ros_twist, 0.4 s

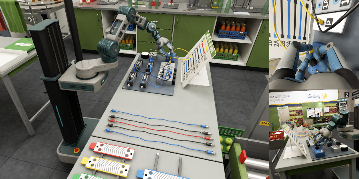R 618 356 925, 63 -24 -73, -49 61 -62, 10, tips 0 -20 156, 9 0 151, 0 9 151, -18 0 156. Base. Camera 572 -1043 1584, -14 80 -59, 99 17 -1

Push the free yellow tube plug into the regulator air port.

twist: {linear: {x: 0.009, y: 0.008, z: 0.005}, angular: {x: 0.00, y: 0.00, z: 0.00}}
gripper: {position: 0.000}
thumb: {thumb_x: 0.000, thumb_y: 0.000, thumb_z: 0.000}
index: {index_x: 0.000, index_y: 0.000, index_z: 0.000}
middle: {middle_x: 0.000, middle_y: 0.000, middle_z: 0.000}
ring: {ring_x: 0.000, ring_y: 0.000, ring_z: 0.000}
cmd_vel: {linear: {x: 0.000, y: 0.000}, angular: {z: 0.000}}
